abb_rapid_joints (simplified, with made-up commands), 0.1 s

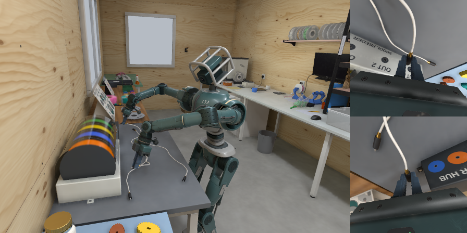R joints 114 81 -120 103 -106 70 -124, 467 -486 88, 32 -19 -93, 52 86 0, 13. L joints 106 25 -118 84 -94 60 -116, 597 137 83, 37 2 -93, -6 100 0, 13. Torso joints 442. Base. Camera 916 1055 664, -48 -82 -31, -87 50 3
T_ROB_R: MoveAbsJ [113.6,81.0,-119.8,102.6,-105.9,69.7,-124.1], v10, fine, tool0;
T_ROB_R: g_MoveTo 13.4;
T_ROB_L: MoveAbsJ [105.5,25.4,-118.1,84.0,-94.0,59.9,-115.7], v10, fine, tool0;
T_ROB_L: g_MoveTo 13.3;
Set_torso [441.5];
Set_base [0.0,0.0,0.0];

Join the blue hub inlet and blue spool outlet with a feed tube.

T_ROB_R: MoveAbsJ [113.3,83.6,-119.0,107.2,-105.3,68.3,-132.4], v200, fine, tool0;
T_ROB_R: g_MoveTo 0.0;
T_ROB_L: MoveAbsJ [103.9,26.6,-116.1,82.3,-91.8,57.1,-130.6], v80, fine, tool0;
T_ROB_L: g_MoveTo 0.7;
